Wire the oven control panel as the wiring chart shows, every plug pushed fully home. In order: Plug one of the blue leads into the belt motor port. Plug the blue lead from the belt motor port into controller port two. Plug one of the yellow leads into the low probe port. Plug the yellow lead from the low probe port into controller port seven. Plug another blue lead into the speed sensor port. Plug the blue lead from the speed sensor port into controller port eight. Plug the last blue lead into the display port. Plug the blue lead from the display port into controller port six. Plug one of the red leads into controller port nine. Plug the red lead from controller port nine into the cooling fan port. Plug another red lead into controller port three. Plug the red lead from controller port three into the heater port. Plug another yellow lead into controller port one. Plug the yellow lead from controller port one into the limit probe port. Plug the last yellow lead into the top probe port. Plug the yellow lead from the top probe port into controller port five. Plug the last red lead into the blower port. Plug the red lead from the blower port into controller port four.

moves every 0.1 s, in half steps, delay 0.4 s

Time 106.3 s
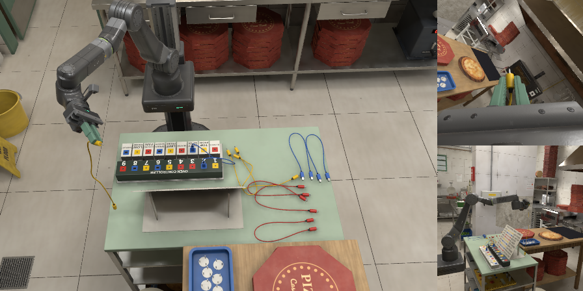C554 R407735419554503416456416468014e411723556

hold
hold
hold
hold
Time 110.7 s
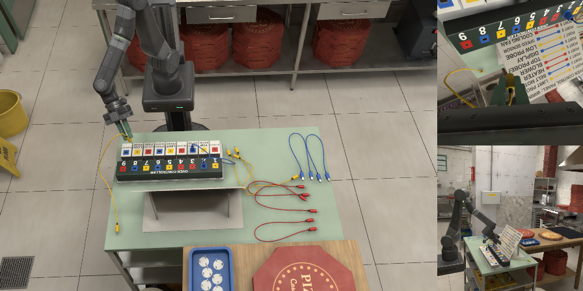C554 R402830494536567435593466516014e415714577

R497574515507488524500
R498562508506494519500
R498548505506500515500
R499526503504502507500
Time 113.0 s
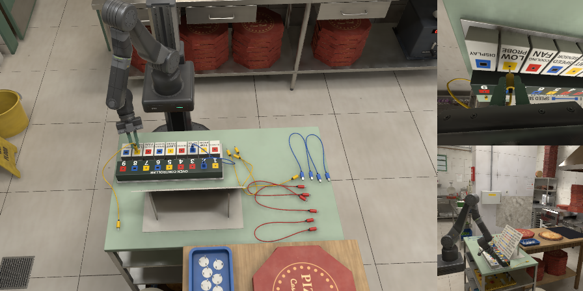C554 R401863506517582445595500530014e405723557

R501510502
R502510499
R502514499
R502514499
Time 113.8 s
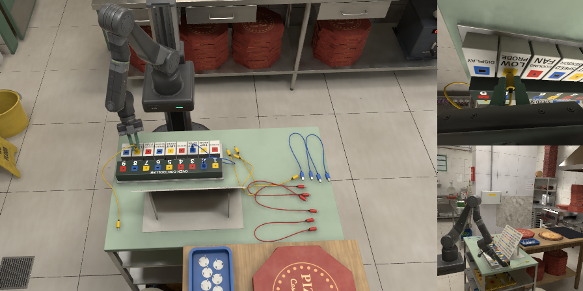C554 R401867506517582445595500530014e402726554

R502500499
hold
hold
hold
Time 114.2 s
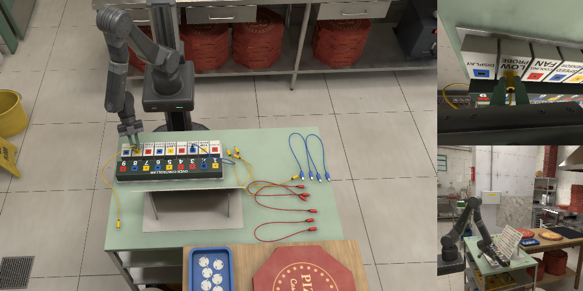C554 R401868506518581444595500530014e400727552

hold
hold
R500500500500500500511
hold
hold
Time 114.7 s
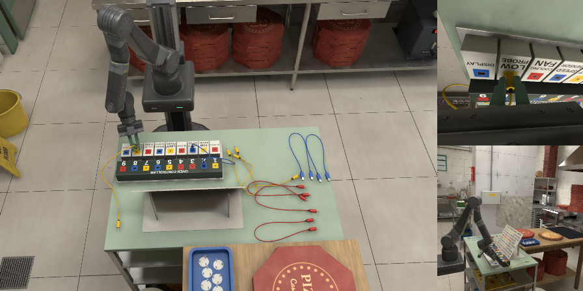C554 R401868505517582445595500530014e401727552

hold
R499488507498500501500
R495468516495504503500
R493446525491506505500
R491428526488506507500
R491410521483506510500
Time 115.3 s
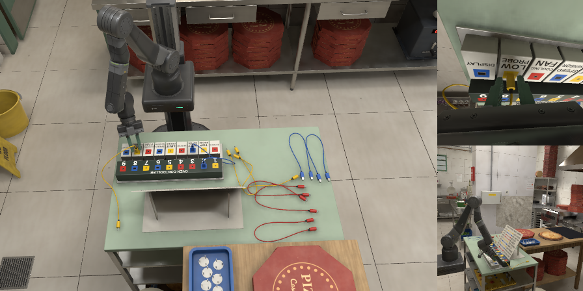C554 R401868505518582445595500530025e401727552

R490396515477506513500
R492382507473514509500
R495372496471528493500
R495366487469540478500
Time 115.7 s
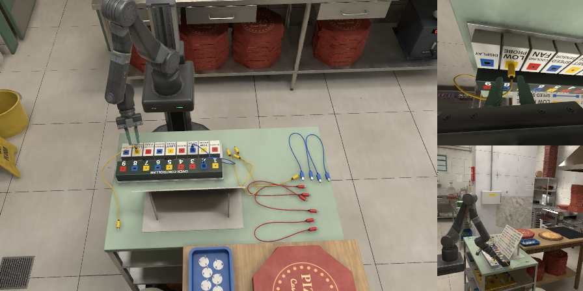C554 R399858509513579440596505527025e406720564

R495366475468544468500
R492370461467542459500
R486378446468540451500
R479394431471538445500
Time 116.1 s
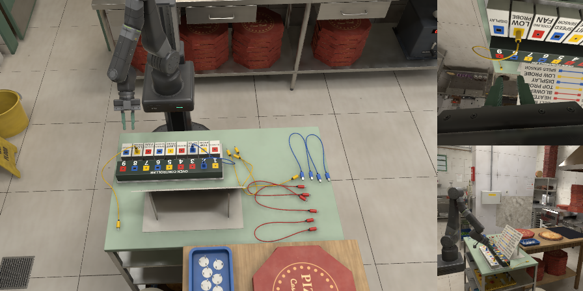C554 R397833511502567425598512513025e422711592

R476418417475534440500
R471444408481532437500
R467466401487530436500
R467486401491528436500
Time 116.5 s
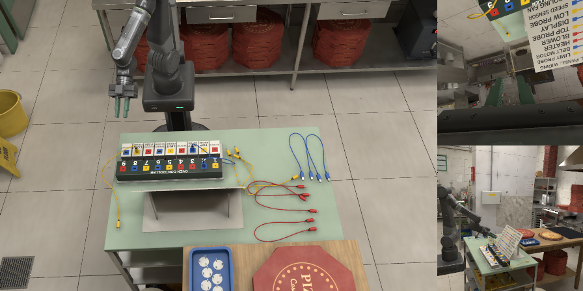C554 R395806503492548413597483482025e434711612

R467502401493528435500
R471516404493528435500
R475530406495528434500
R479542411496528436500
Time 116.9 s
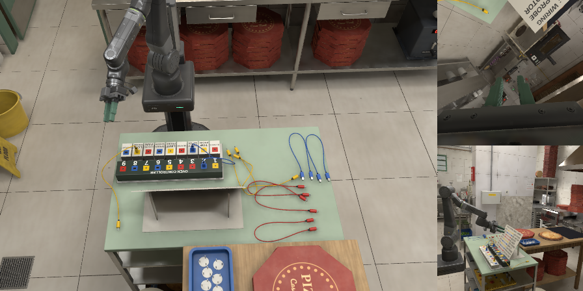C554 R389792484490539409572440466025e429710603

R484552415498528435500
R490562421499528434500
R497572426500528436500
R503582432502528435500
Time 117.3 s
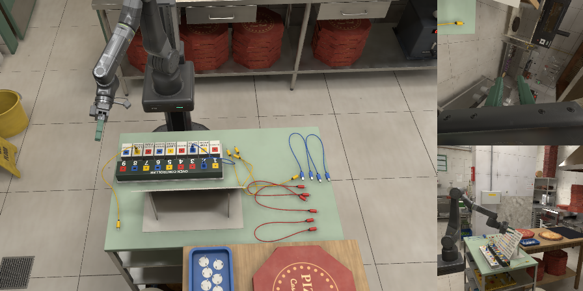C554 R382795463490540409527413459025e420712583

R509590440504526434500
R515596445504528434500
R520600450506528433500
R524604457506528434500
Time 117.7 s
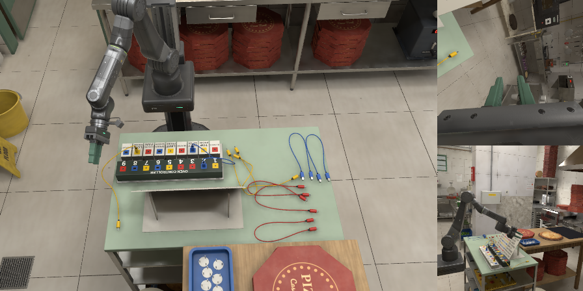C554 R379809445491543410475412460025e413719562

R525604463507528439500
R525600467507526443500
R525594472507524448500
R523584480507520455500
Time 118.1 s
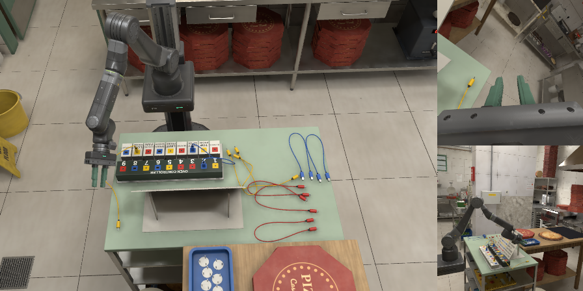C554 R382829432496549413428438468025e407731543

R520574486506518462500
R515564489505514472500
R512556493505508484500
R508540498504504491500
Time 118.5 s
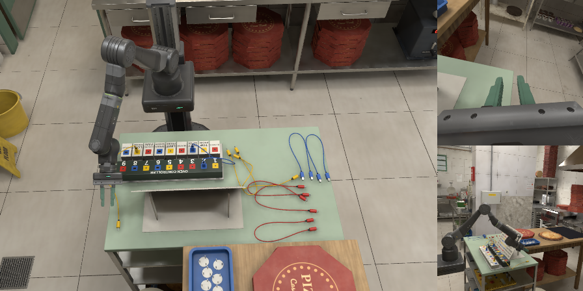C554 R387852424502554416404476483025e404744528

R505518502
hold
hold
hold
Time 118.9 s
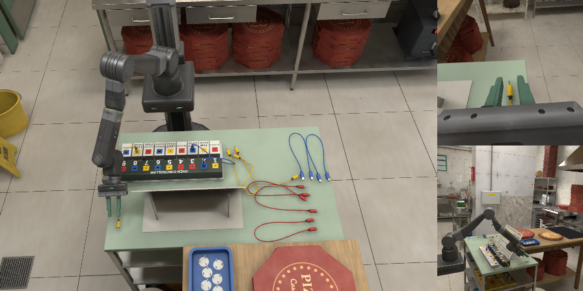C554 R390866421505557418400498493025e402754520

hold
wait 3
R502510499
R502522496
R502532495
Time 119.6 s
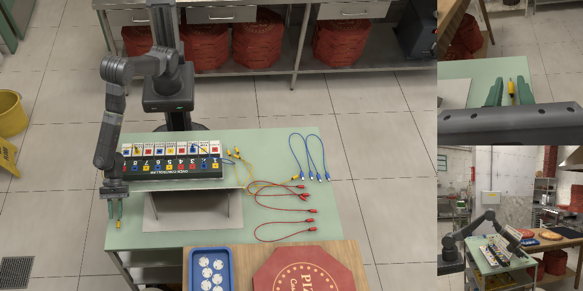C554 R390869421505557418400500493025e402756519

R502534495
R502530499
R503526501
R501518502
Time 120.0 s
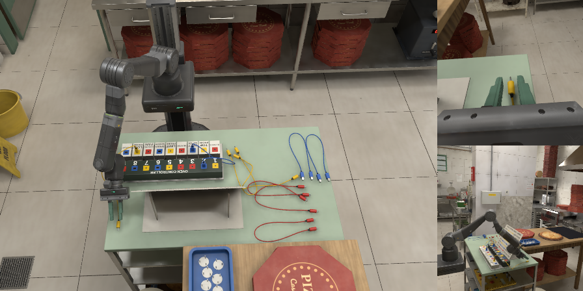C554 R391872420505557418400500493025e401758518

R501512502
hold
hold
R502498503500500500475
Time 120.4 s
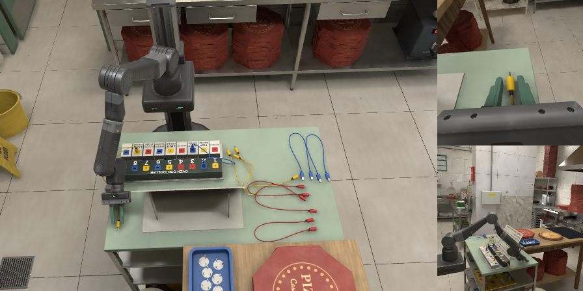C554 R391879419505557418400500493025e400763515

hold
hold
hold
hold
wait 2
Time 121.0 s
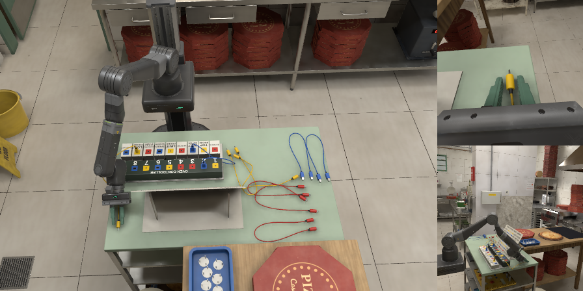C554 R391880420505557418400500493025e399765514

hold
R501482502499494503500
R500466504497490506500
R495454512497482511500
R491454521499474514500
R484448537501466518500
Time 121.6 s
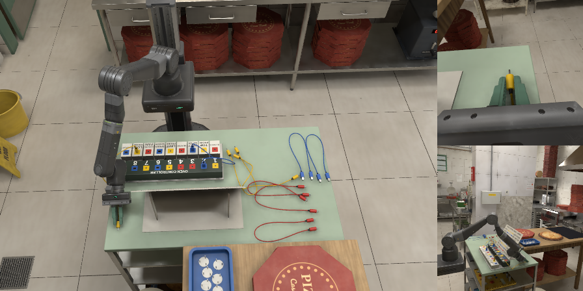C554 R391880420506558418400500493014e399764514

R479448553506462522500
R476448571513458523500
R477448582520456523500
R485448591527458524500
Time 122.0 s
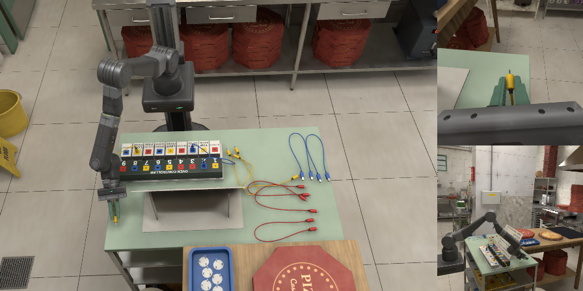C554 R389871422514557419403491477014e399759518

R497448596533460525500
R511446597538464527500
R522446596541468527500
R533448591542472529500
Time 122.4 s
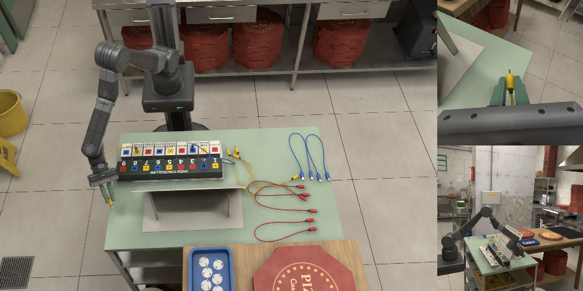C554 R384859438527568432417480447014e398747528

R543450588544476533500
R555456581543480535500
R568466572542482538500
R578482557540486542500
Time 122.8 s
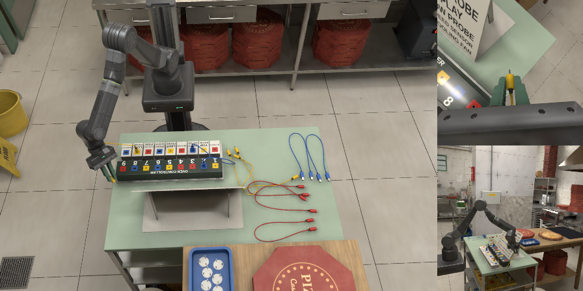C554 R387848458526588461438485423014e406734539

R583500545536488544500
R577520530530490545500
R564534519526494543500
R545546514522498538500
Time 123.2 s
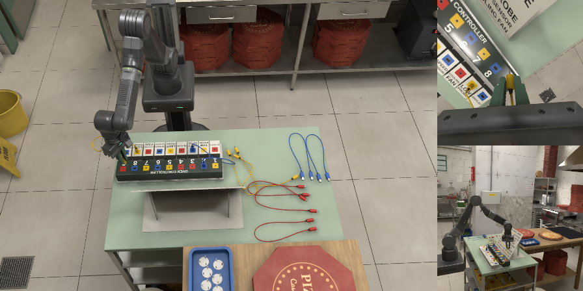C554 R399840474505600493452496412014e420726547

R528548509515502535500
R516546507511504531500
R508542507508504526500
R501536506505504518500
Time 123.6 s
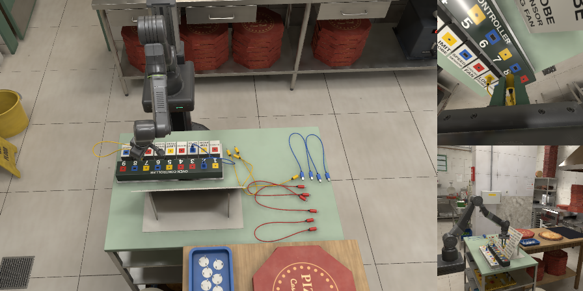C554 R414845479473595515458502409014e435729542

R499528503504502511500
R499516503
R499506503501500502500
hold
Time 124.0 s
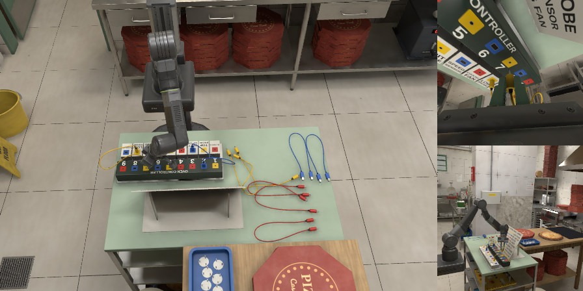C554 R417855480454586523455500411014e444738532

hold
hold
hold
hold
